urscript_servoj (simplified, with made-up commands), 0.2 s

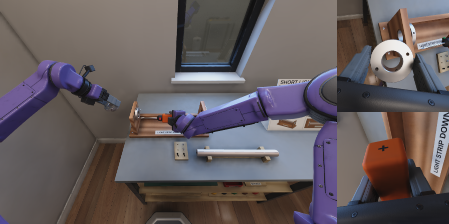R joints 131 15 41 116 -130 -44 50, 566 -19 129, 75 27 -60, -63 1 -78, 46. L joints 93 68 106 104 71 92 -8, 554 263 243, 38 -35 -86, -36 -91 21, 71. Torso joints 687. Base. Head 0 45. Camera 132 0 606, 71 0 -71, 0 -100 0
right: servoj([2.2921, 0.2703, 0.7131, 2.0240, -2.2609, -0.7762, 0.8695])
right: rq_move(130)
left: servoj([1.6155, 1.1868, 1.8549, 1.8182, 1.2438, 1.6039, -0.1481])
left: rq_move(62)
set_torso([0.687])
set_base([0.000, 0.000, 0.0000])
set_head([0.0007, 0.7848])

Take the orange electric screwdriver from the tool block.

right: servoj([2.2393, 0.2435, 0.7097, 1.9597, -2.2949, -0.7711, 0.8650])
right: rq_move(157)
left: servoj([1.6221, 1.2021, 1.8500, 1.8370, 1.2234, 1.5956, -0.1811])
left: rq_move(89)
